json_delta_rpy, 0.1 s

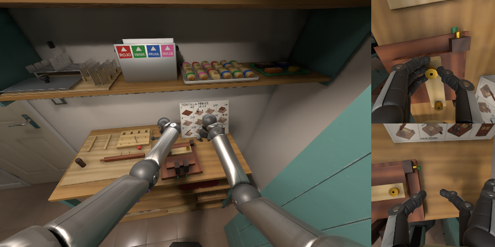R 700 -133 173, 30 -4 -95, 14 -99 8, 27, tips 0 -23 145, 23 101 130, 0 22 147, -23 101 131. L 663 120 112, -1 0 -100, 100 -6 -1, 20, tips 0 17 145, 23 -15 146, 0 -21 147, -23 -16 147. Base. Head 0 41. Camera 141 -1 810, 75 0 -66, 0 -100 0

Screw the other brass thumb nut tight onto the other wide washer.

{"left": {"position": {"x": 1.9, "y": -1.1, "z": -0.3}, "rotation": {"roll": 0.0, "pitch": -0.4, "yaw": -11.7}, "grip": 0.01, "thumb": {"thumb_x": 0.0, "thumb_y": -7.1, "thumb_z": -4.2}, "index": {"index_x": 0.0, "index_y": 4.3, "index_z": -1.2}, "middle": {"middle_x": 0.0, "middle_y": 4.8, "middle_z": -2.2}, "ring": {"ring_x": 0.0, "ring_y": 4.4, "ring_z": -1.9}}}
